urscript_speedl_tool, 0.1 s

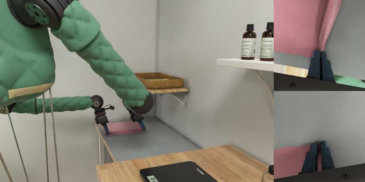R 45 540 1551, 45 88 15, 32 0 -95, 9. L -185 539 1466, 29 95 10, 32 0 -95, 2. Base. Camera 1360, 0 18 98, 100 0 0

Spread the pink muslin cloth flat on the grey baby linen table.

speedl(in_tool([0.000, 0.000, 0.000, 0.00, 0.00, 0.00]), a=5) # right
rq_move(255) # right
speedl(in_tool([0.000, 0.000, 0.000, 0.00, 0.00, 0.00]), a=5) # left
rq_move(255) # left
set_base([0.000, 0.000, 0.00])
